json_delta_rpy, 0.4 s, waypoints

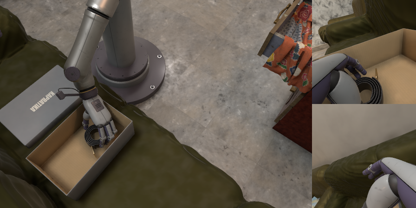R 555 -144 554, 61 66 -45, 70 -71 -10, 106, tips 16 -12 136, 28 115 137, 5 116 138, -18 116 134. L 635 -87 45, 30 -24 -92, -73 -69 -6, 84, tips 15 0 137, 27 -100 138, 5 -101 138, -16 -96 134. Camera 1006 91 907, -48 6 -87, 10 99 1

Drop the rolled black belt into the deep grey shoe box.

{"left": {"position": {"x": -3.1, "y": 2.4, "z": 42.7}, "grip": 1.00, "thumb": {"thumb_x": 0.9, "thumb_y": 12.3, "thumb_z": -1.0}, "index": {"index_x": 1.1, "index_y": -14.4, "index_z": -1.0}, "middle": {"middle_x": 0.0, "middle_y": -15.1, "middle_z": 0.0}, "ring": {"ring_x": -1.1, "ring_y": -16.2, "ring_z": 0.0}}}
